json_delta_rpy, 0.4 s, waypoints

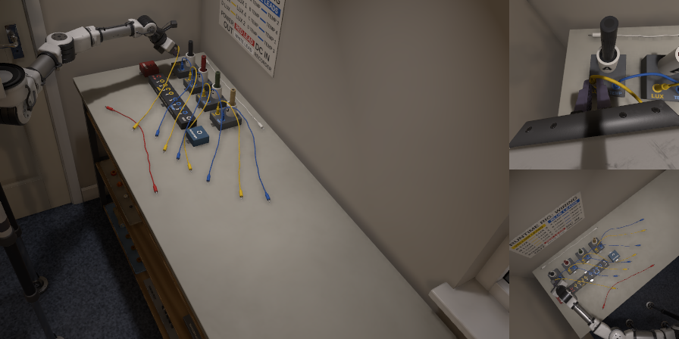R 941 423 941, 61 17 -77, 27 -96 0, 10. Base. Camera 228 -1294 2047, 42 59 -69, 86 -49 10

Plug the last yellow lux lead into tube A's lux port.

{"arm": {"position": {"x": 2.6, "y": -0.2, "z": -11.4}, "rotation": {"roll": 0.3, "pitch": 0.0, "yaw": -0.1}, "grip": 0.00}, "base": {"forward": 0.2, "left": -0.3, "turn_left": 0.0}}
